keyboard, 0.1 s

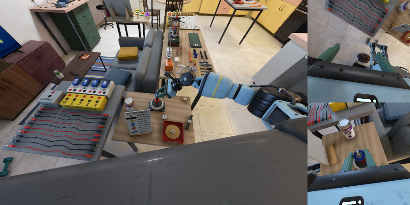R 26 504 418, -73 67 9, 13 1 99, 33. L -458 142 64, 0 100 0, 99 0 16, 110. Base. Head -9 55. Camera 651, 0 82 57, 100 0 0

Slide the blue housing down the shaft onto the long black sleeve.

R> f5 x13
